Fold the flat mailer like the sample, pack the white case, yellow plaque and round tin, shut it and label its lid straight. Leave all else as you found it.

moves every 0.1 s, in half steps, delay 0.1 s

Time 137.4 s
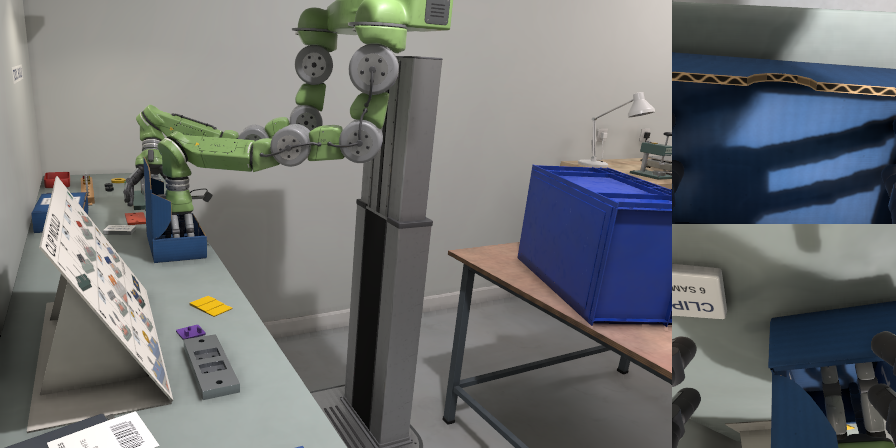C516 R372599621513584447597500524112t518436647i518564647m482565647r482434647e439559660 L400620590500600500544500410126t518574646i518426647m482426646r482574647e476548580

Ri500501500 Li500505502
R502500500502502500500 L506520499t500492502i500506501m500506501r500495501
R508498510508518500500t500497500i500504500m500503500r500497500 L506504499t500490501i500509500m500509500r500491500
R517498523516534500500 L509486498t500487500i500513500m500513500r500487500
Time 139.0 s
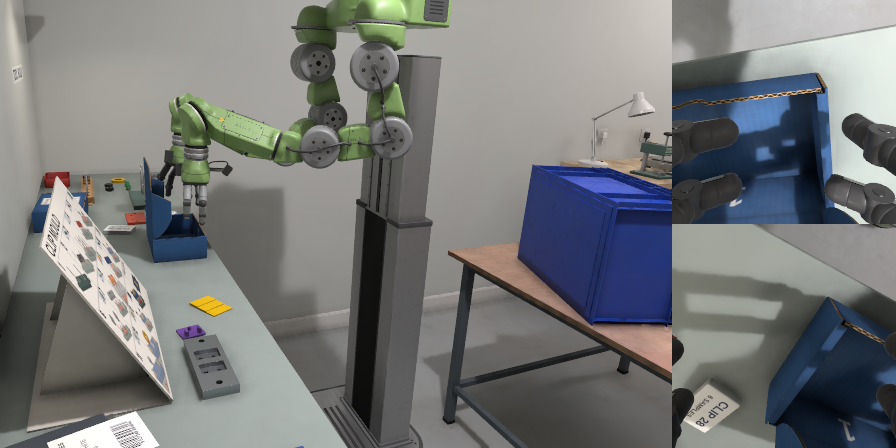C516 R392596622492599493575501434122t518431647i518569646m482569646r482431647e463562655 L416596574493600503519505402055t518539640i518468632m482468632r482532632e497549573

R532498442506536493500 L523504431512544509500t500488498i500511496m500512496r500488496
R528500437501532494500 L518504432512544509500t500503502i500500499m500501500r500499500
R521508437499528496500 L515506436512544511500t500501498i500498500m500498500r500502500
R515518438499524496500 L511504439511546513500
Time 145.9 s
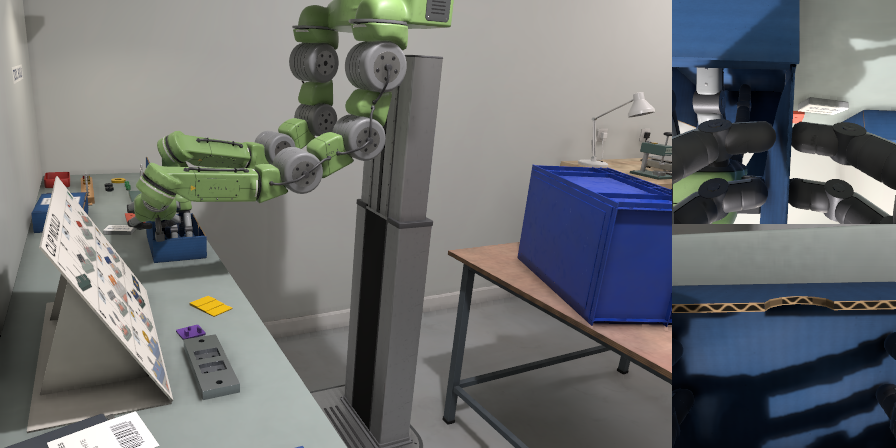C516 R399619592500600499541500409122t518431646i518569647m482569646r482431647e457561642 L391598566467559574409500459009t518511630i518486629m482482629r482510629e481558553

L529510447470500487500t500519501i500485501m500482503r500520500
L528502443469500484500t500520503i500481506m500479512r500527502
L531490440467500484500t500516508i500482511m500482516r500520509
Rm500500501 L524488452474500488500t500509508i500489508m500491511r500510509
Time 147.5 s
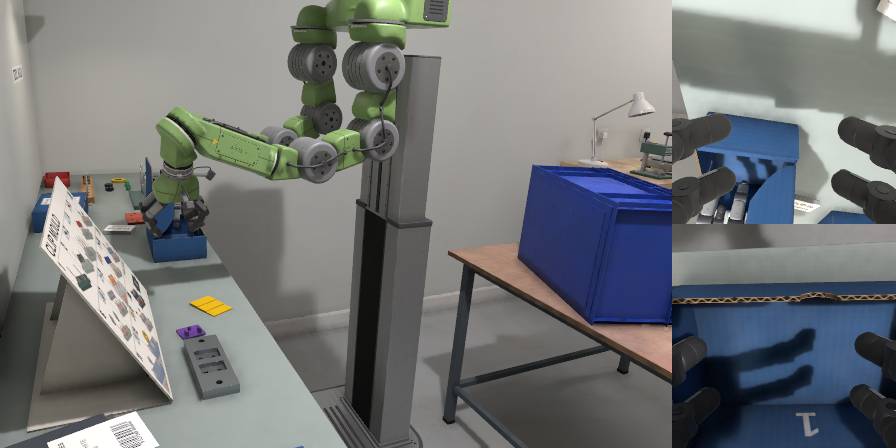C516 R400600601495600497541499409084t518447647i518547646m482547646r482453646e463556649 L417590531481592533418503443060t518538639i518462639m482462639r482538639e492551553

R476462607502508499500t500508500i500494495m500494495r500506495 L568506424476476480500
R466476609501510496500t500509497i500498497m500497497r500503497 L566510423476478480500
R454484606501512496500t500506497i500499500m500499500r500501500 L565518425478478482500
R443486599503514497500t500512500i500483496m500483496r500517496 L565530427478478482500
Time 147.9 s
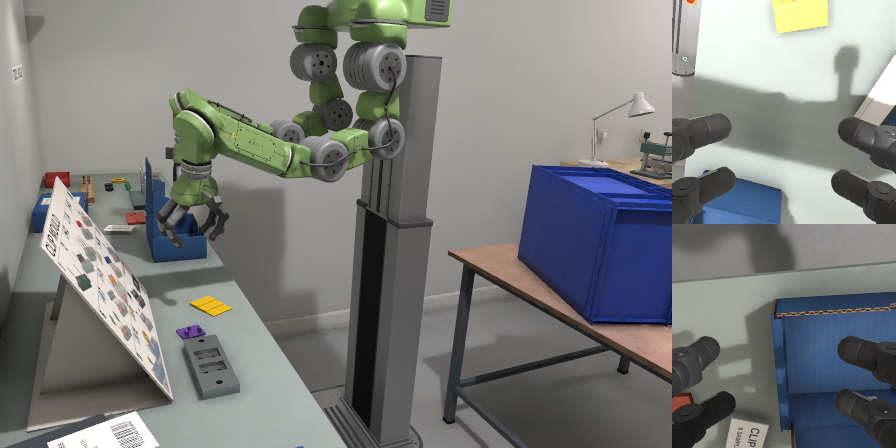C516 R394593623497600497535499406066t518457645i518539641m482539641r482461641e463552656 L431591515490598515429503430060t518538639i518462639m482462639r482538639e496551552

R426490575502516499500t500502497i500500499m500500499r500500499e441494504 L559540436479480483500e507518498
R405494543500516502500t500505498i500496499m500496499r500504499 L550544448483484486500
R391500509500514502500t500510495i500491497m500491497r500509497 L533536465488490491500
R387504481501514504500t500498497i500505500m500506500r500495500e441486488 L516518485e502520499
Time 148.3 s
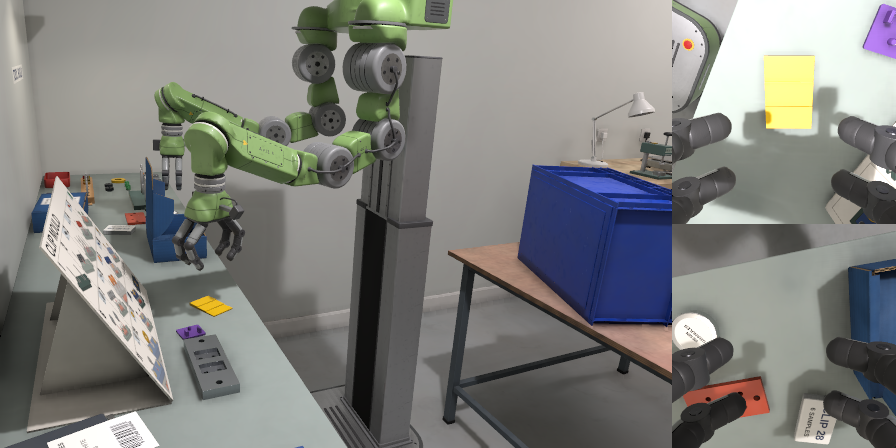C516 R377591636497600497524498403053t518464642i518533639m482533640r482467640e447550655 L443599502499600501439501421060t518538639i518462639m482462639r482538639e499556552

R404518452501514504500t500495498i500508501m500508501
R427530427499514504500i500511502
R451534414499512506500
R471538417499510506500
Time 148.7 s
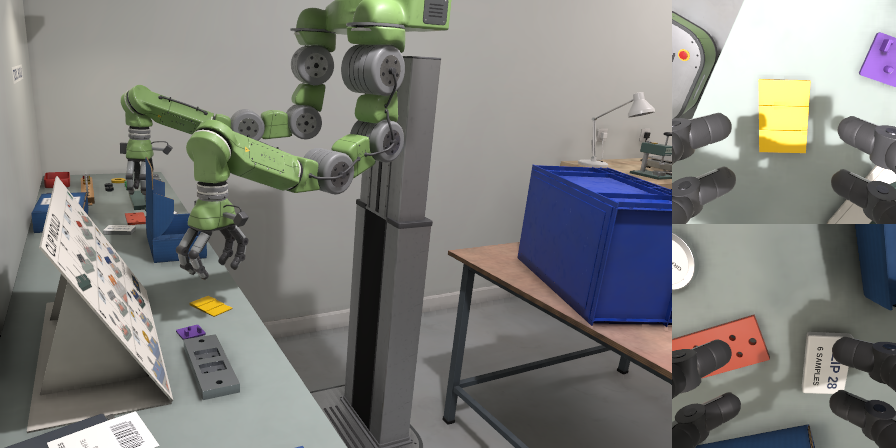C516 R358596624496600498515498401060t518461640i518538640m482538640r482462640e432546648 L443601501500600500440500420060t518538639i518462639m482462639r482538639e499557552

R486528439
R497514470 L502498500
hold
hold
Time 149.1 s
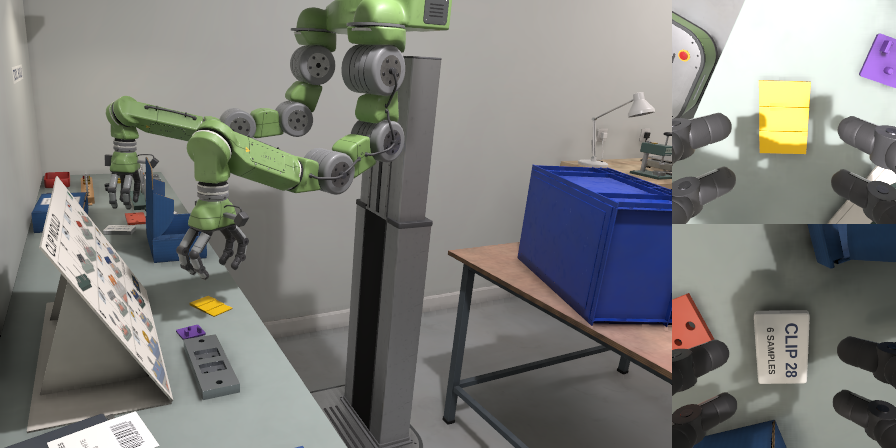C516 R355601614495600498512499401062t518461640i518539640m482538640r482462640e430546644 L444601500500600500440500420060t518538639i518462639m482462639r482538639e499557552

hold
hold
hold
R504498501 L506498501
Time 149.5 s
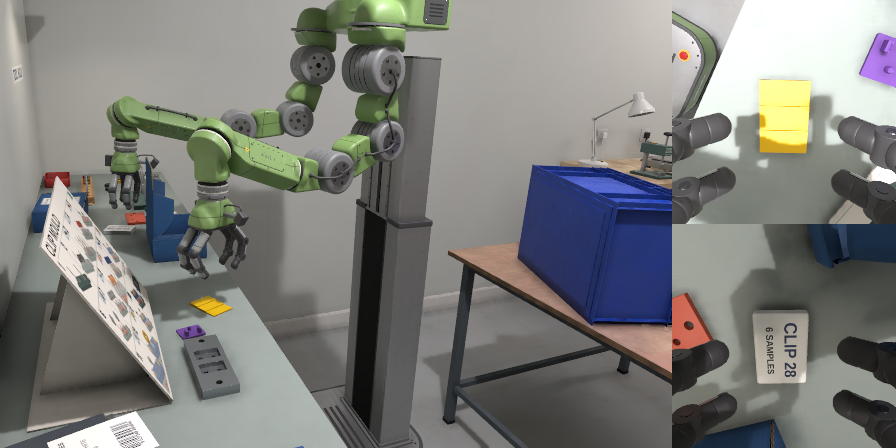C516 R355601614494600498512498401062t518461640i518539640m482538640r482462640e430546644 L444601501500600500440500420060t518538639i518462639m482462639r482538639e499557552

hold
L503498503
hold
hold
R489528502500502502500 L491530510
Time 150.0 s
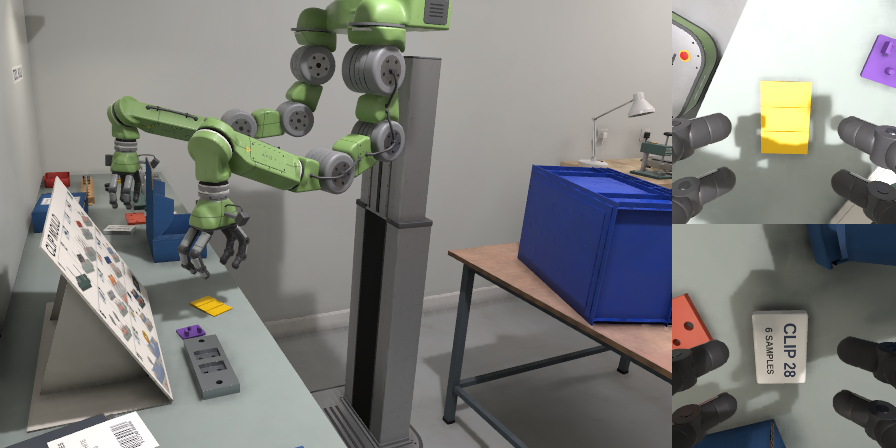C516 R355601614494600498512498401062t518461640i518539640m482538640r482462640e431546644 L444600501500600500440500420060t518538639i518462639m482462639r482538639e499557552

R479558503 L480562516
R476576505 L477578519
R479576503 L478576515
R489566502498502501500 L489568512
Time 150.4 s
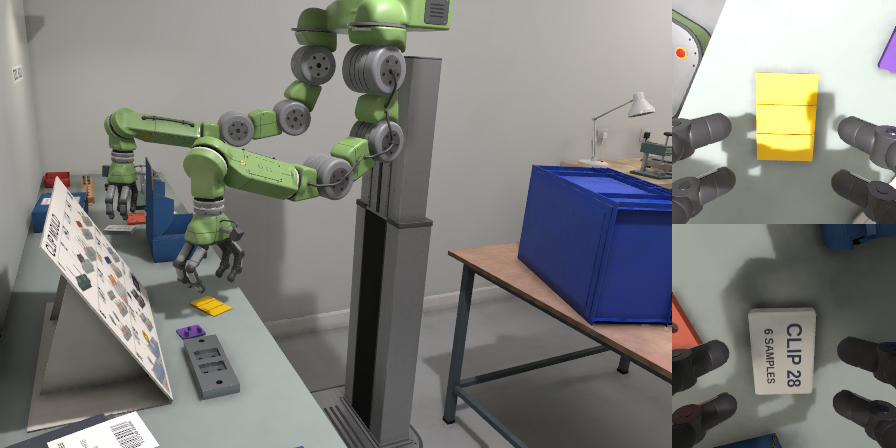C516 R351613614494600498511498401062t518461640i518539640m482538640r482462640e427549643 L440613504501600500440500420060t518538639i518462639m482462639r482538639e498563553

R498550501 L499552506
R501526502500500502500 L503528503500498502500
R504510501
Rt500500501
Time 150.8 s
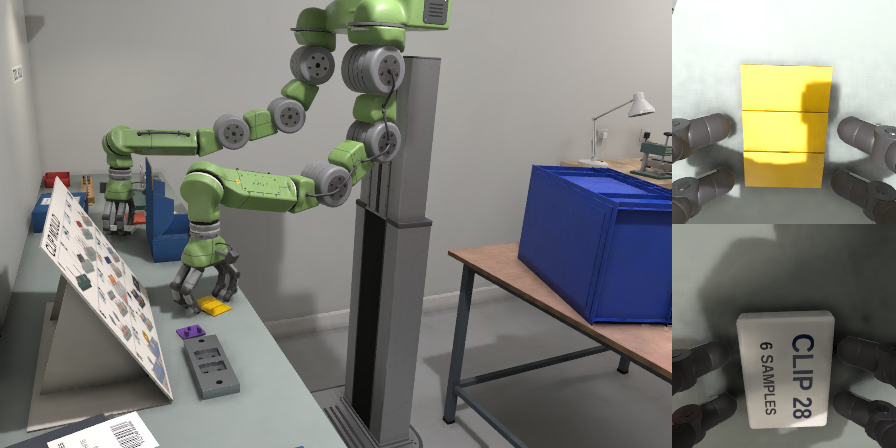C516 R349621615493600497510498401060t518462639i518539640m482538640r482462640e425550643 L439621505500600500440500420060t518538639i518462638m482462638r482538639e498565554

L502508500
Rt500501499i500497496m500498496r500502496 Lt500498497i500503496m500502496r500497496
R504514499t500504494i500495493m500496493r500505493 L502512500t500495493i500505493m500505493r500495493
R504516499t500504494i500495493m500496493 L502516500t500495494i500505493m500505493
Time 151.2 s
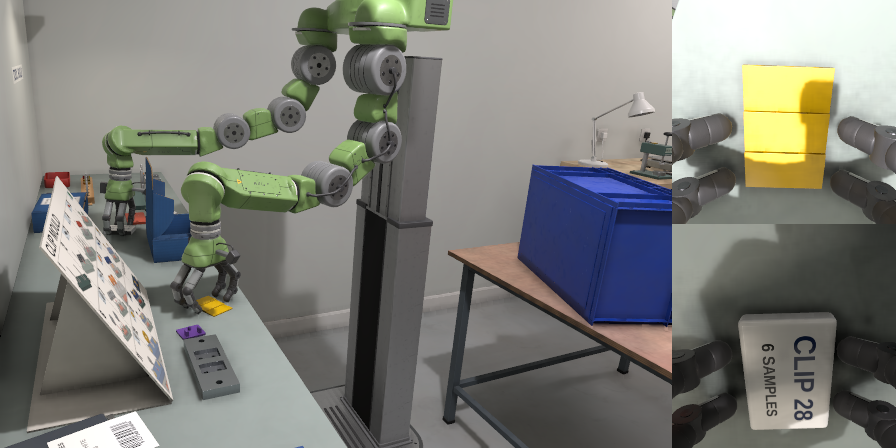C516 R349621615493600498510499401058t518463638i518537638m482537638r482463638e425550643 L439622504500600500440500420057t518537637i518464636m482464636r482536637e498566553

R504514499i500496494m500495494r500504494 Li500504496m500505496r500496496
Ri500495497m500495497r500504497 Lt500498499i500505498m500505498r500496498
Rt500501499i500500499m500499500r500499500 Lt500498499m500505499r500496499
Rt500502504i500496500m500496500r500504500 L505502503t500497500i500505500m500499500r500501500
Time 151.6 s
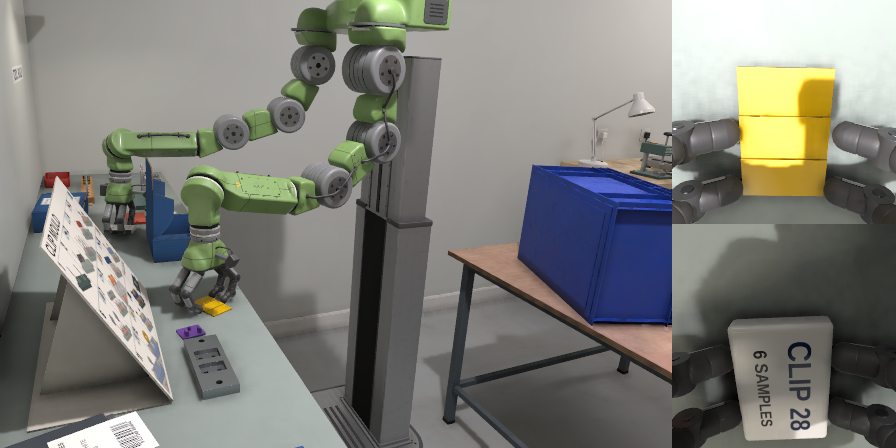C516 R349623615493600498510498401050t518466632i518532631m482532631r482467631e425550643 L438623504500600499440499420047t518533631i518470631m482469631r482532631e498566554

Rt500504504i500492498m500491498r500510498 Lt500497500i500499500
Rt500507504i500487497m500487496r500514496 Lt500500501i500502499m500503499r500498499
R504500499t500508502 Lt500498500i500506498m500507498r500493498
R504496499i500490497
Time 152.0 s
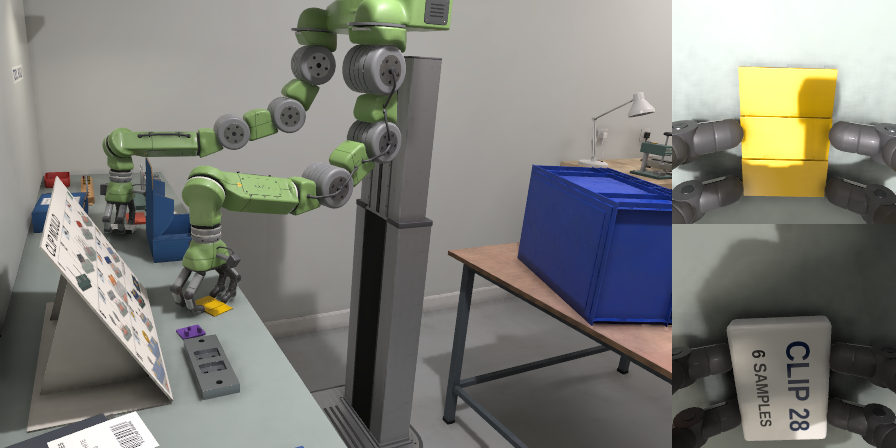C516 R349622615493600498510498401047t518467635i518530631m482531631r482468632e425550643 L439624505500600500440500420045t518532631i518470630m482470630r482532631e498566554

R502484499t500507499 L500496500t500497500
R502468499t500508498 L502488500
R502438500 L504478501
R505414503 L504472501t500497499i500505499
